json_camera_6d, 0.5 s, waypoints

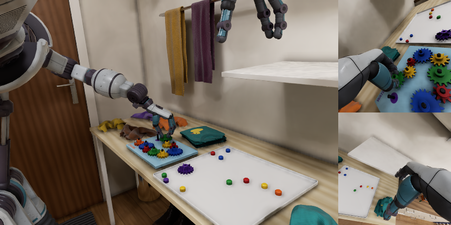R 182 -183 581, 8 96 27, 92 -17 35, 119, tips 21 -14 152, 30 130 154, 6 130 155. L -21 112 1302, 11 96 27, -99 9 7, 12, tips 22 -42 152, 33 -75 154, 9 -75 154. Camera 518, -8 -96 -26
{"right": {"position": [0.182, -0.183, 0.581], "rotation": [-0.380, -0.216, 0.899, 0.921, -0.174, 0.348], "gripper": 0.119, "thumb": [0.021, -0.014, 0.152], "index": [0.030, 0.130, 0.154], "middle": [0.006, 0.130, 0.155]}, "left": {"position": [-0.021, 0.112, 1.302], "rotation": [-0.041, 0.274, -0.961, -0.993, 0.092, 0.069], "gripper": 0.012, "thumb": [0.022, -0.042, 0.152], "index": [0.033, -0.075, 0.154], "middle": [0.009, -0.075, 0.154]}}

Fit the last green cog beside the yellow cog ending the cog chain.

{"right": {"position": [0.182, -0.183, 0.581], "rotation": [-0.380, -0.216, 0.899, 0.921, -0.174, 0.348], "gripper": 0.119, "thumb": [0.021, -0.014, 0.152], "index": [0.030, 0.130, 0.154], "middle": [0.006, 0.130, 0.155]}, "left": {"position": [-0.020, 0.125, 1.306], "rotation": [-0.041, 0.275, -0.961, -0.993, 0.093, 0.069], "gripper": 0.000, "thumb": [0.022, -0.051, 0.150], "index": [0.032, -0.070, 0.152], "middle": [0.009, -0.071, 0.153]}}
